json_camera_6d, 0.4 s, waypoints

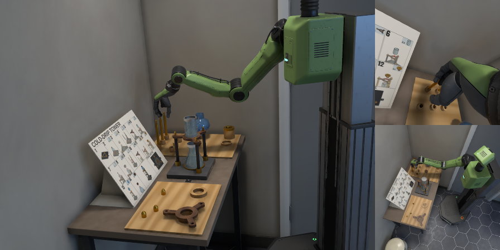R -114 -50 1953, 9 94 33, -81 -12 58, 33, tips 15 22 124, 24 70 126, 7 70 126, -10 40 66. Base. Camera 780, -8 -94 -32
{"arm": {"position": [-0.114, -0.050, 1.953], "rotation": [-0.581, 0.317, -0.750, -0.809, -0.120, 0.576], "gripper": 0.033, "thumb": [0.015, 0.022, 0.124], "index": [0.024, 0.070, 0.126], "middle": [0.007, 0.070, 0.126], "ring": [-0.010, 0.040, 0.066]}, "base": [0.000, 0.000, 0.000]}

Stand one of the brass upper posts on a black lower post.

{"arm": {"position": [-0.158, -0.057, 2.023], "rotation": [-0.651, 0.296, -0.699, -0.755, -0.155, 0.638], "gripper": 0.029, "thumb": [0.015, 0.024, 0.124], "index": [0.023, 0.069, 0.125], "middle": [0.007, 0.070, 0.125], "ring": [-0.010, 0.040, 0.067]}, "base": [0.000, 0.000, 0.000]}
